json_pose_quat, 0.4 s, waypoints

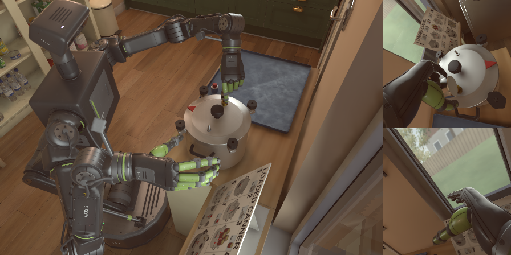R 477 -341 411, 69 68 -25, 72 -66 20, 96, tips 15 -12 123, 21 106 124, 4 106 125, -13 107 122, -28 104 102. L 543 38 237, 0 1 -100, -7 100 1, 45, tips 15 -5 124, 15 -88 125, 7 -43 68, -10 -40 60, -22 -41 54. Base. Camera 525 -684 898, -10 64 -77, 99 10 -4
{"right": {"position": [0.477, -0.341, 0.411], "rotation": [0.172, -0.696, -0.373, -0.589], "gripper": 0.096, "thumb": [0.015, -0.012, 0.123], "index": [0.021, 0.106, 0.124], "middle": [0.004, 0.106, 0.125], "ring": [-0.013, 0.107, 0.122], "little": [-0.028, 0.104, 0.102]}, "left": {"position": [0.543, 0.038, 0.237], "rotation": [0.003, -0.037, 0.999, 0.006], "gripper": 0.045, "thumb": [0.015, -0.005, 0.124], "index": [0.015, -0.088, 0.125], "middle": [0.007, -0.043, 0.068], "ring": [-0.010, -0.040, 0.060], "little": [-0.022, -0.041, 0.054]}, "base": [0.000, 0.000, 0.000]}

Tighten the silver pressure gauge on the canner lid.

{"right": {"position": [0.477, -0.341, 0.412]}, "left": {"position": [0.543, 0.038, 0.239], "rotation": [0.001, -0.434, 0.901, 0.001], "gripper": 0.046, "thumb": [0.015, -0.004, 0.124], "middle": [0.007, -0.044, 0.073], "ring": [-0.010, -0.040, 0.063], "little": [-0.022, -0.040, 0.058]}}
